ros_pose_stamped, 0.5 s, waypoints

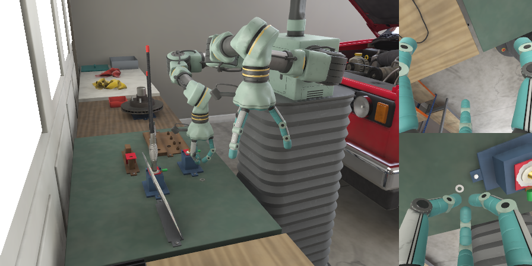R 422 42 77, 0 -1 -100, -80 -60 1, 13, tips 0 -16 145, 12 7 145, -11 7 145. L 445 445 302, 0 0 -100, 0 -100 0, 142, tips 0 82 147, 71 -41 147, -71 -41 147. Base. Camera 839 1120 617, -34 -87 -35, -93 36 0
right_pose: {position: {x: 0.4225, y: 0.0421, z: 0.0773}, orientation: {x: 0.894, y: -0.448, z: 0.001, w: 0.006}}
right_gripper: {position: 0.0126}
right_thumb: {thumb_x: 0.0000, thumb_y: -0.0156, thumb_z: 0.1452}
right_index: {index_x: 0.0122, index_y: 0.0071, index_z: 0.1450}
right_middle: {middle_x: -0.0114, middle_y: 0.0067, middle_z: 0.1447}
left_pose: {position: {x: 0.4447, y: 0.4446, z: 0.3024}, orientation: {x: 1.000, y: -0.001, z: -0.001, w: 0.000}}
left_gripper: {position: 0.1421}
left_thumb: {thumb_x: 0.0000, thumb_y: 0.0820, thumb_z: 0.1466}
left_index: {index_x: 0.0711, index_y: -0.0410, index_z: 0.1465}
left_middle: {middle_x: -0.0711, middle_y: -0.0410, middle_z: 0.1465}
base: {forward: 0.0000, left: 0.0000, turn_left: 0.000}

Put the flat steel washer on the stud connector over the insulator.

right_pose: {position: {x: 0.4206, y: 0.0591, z: 0.0375}, orientation: {x: 0.894, y: -0.448, z: 0.001, w: 0.003}}
right_gripper: {position: 0.0183}
right_thumb: {thumb_x: 0.0000, thumb_y: -0.0173, thumb_z: 0.1468}
right_index: {index_x: 0.0146, index_y: 0.0087, index_z: 0.1463}
right_middle: {middle_x: -0.0151, middle_y: 0.0085, middle_z: 0.1464}
left_pose: {position: {x: 0.4442, y: 0.4441, z: 0.3028}, orientation: {x: 1.000, y: 0.000, z: -0.001, w: 0.001}}
